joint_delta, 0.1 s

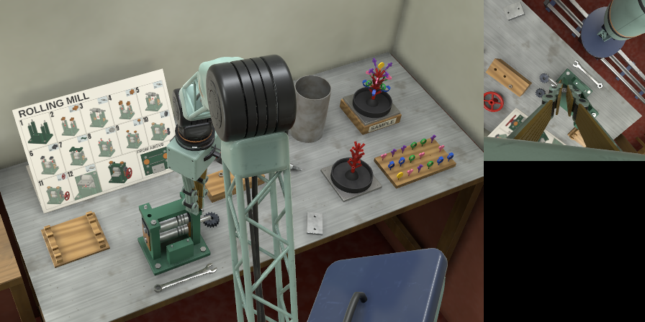R joints 101 18 122 1 41 137, -78 -569 181, 1 0 -100, 85 52 0, 13. Torso joints 33. Base. Camera 411 469 1611, -34 -58 -74, -88 47 4

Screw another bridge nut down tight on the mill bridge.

R500499499499499507509 B500500500
